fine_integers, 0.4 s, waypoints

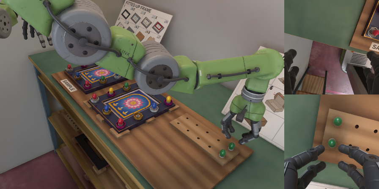R 580 -461 77, 0 0 -100, -18 98 0, 24, tips 19 -20 146, 18 20 146, -18 20 147, -18 -20 147. L 336 457 168, 0 0 -100, 17 -99 0, 126, tips 18 74 147, 18 -74 147, -18 -74 147, -18 74 147. Base. Camera -29 -627 584, 59 59 -56, 73 -68 5
58041,-46077,7657,-2880,31272,-17,2436,1854,-1988,14617,1842,2048,14625,-1842,1997,14663,-1842,-1971,14651,33644,45742,16849,31298,2656,10,12610,1840,7400,14657,1842,-7408,14653,-1842,-7408,14653,-1842,7408,14654,0,0,0

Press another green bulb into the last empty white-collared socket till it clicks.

58138,-46230,4814,-832,31385,-95,2442,1853,-1967,14622,1842,2008,14624,-1842,1929,14605,-1842,-1969,14635,33646,45745,16844,31301,2656,11,12610,1840,7401,14657,1842,-7409,14653,-1842,-7409,14653,-1842,7408,14653,1,4,1
